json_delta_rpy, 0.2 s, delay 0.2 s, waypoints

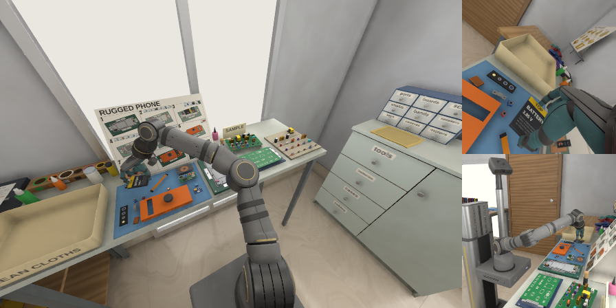R 514 251 917, 0 0 -100, 22 98 0, 42, tips 13 2 105, 13 75 105, 5 37 53. Base. Camera 16 120 1352, 69 -35 -63, -46 -89 0

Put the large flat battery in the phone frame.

{"arm": {"position": {"x": -16.5, "y": -90.4, "z": 20.9}, "rotation": {"roll": 0.1, "pitch": -0.2, "yaw": -20.3}, "grip": 0.33, "thumb": {"thumb_x": 0.6, "thumb_y": 13.1, "thumb_z": 0.2}, "index": {"index_x": 1.5, "index_y": -12.4, "index_z": 0.6}, "middle": {"middle_x": 0.0, "middle_y": 0.0, "middle_z": -0.1}}, "base": {"forward": -0.1, "left": 0.4, "turn_left": 0.0}}
